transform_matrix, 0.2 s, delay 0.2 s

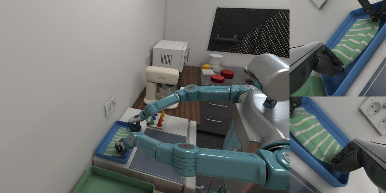R 699 -105 23, 7 1 -100, 99 8 7, 0, tips 15 35 125, 22 49 125, 5 50 124. L 700 89 25, 7 -2 -100, -95 29 -7, 0, tips 13 -37 125, 20 -50 126, 5 -49 125. Base. Camera 413 643 776, 23 -83 -51, -96 -29 2
right matrix: -0.085 0.994 0.071 0.699 0.996 0.084 0.013 -0.105 0.007 0.072 -0.997 0.023; gripper: 0.000; thumb: 0.015 0.035 0.125; index: 0.022 0.049 0.125; middle: 0.005 0.050 0.124
left matrix: -0.293 -0.953 0.073 0.700 -0.956 0.293 -0.016 0.089 -0.006 -0.074 -0.997 0.025; gripper: 0.000; thumb: 0.013 -0.037 0.125; index: 0.020 -0.050 0.126; middle: 0.005 -0.049 0.125
base: 0.000 0.000 0.000

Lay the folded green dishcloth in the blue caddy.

right matrix: -0.085 0.994 0.071 0.696 0.996 0.084 0.012 -0.105 0.006 0.072 -0.997 0.026; gripper: 0.026; thumb: 0.015 0.025 0.124; index: 0.021 0.069 0.126; middle: 0.004 0.067 0.125
left matrix: -0.292 -0.954 0.073 0.697 -0.956 0.291 -0.017 0.089 -0.005 -0.075 -0.997 0.025; gripper: 0.024; thumb: 0.015 -0.025 0.124; index: 0.021 -0.068 0.125; middle: 0.004 -0.066 0.125
